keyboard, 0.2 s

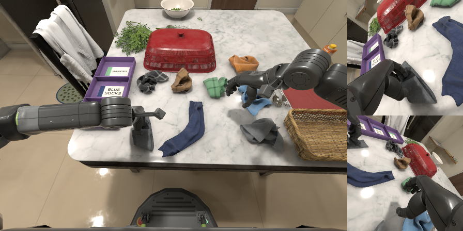R 231 430 357, 0 100 0, -57 0 82, 57, tips 15 11 124, 21 82 125, 4 83 125, -13 83 122, -27 85 109. L -125 516 280, 0 99 -17, 3 -17 -99, 30, tips 15 -25 124, 21 -70 125, 4 -70 125, -12 -67 122, -28 -71 110. Base. Head 0 52. Camera 562, 0 84 55, 100 0 0

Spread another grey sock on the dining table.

R> x1 L> a1 f8 s1 k1 x6 thumb 0 -2 0 index 0 3 0 middle 0 2 0 little 0 2 0
